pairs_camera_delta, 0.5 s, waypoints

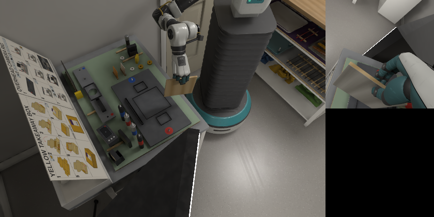R 89 -137 1156, -6 47 88, 24 86 -45, 3, tips 15 38 125, 23 56 125, 7 56 125, -10 43 56, -22 42 51. Base. Camera 1948, -1 -53 -85

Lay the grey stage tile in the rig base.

position x=-118 y=-1 z=+35 rotation rx=+9.6 ry=-10.9 rz=-8.6 grip=-3 thumb thumb_x=+1 thumb_y=+16 thumb_z=-6 index index_x=-2 index_y=-8 index_z=-3 middle middle_x=-1 middle_y=-9 middle_z=-4 ring ring_x=+0 ring_y=+0 ring_z=+0 little little_x=+0 little_y=+0 little_z=+0 | base forward=+0 left=+0 turn_left=+0.0
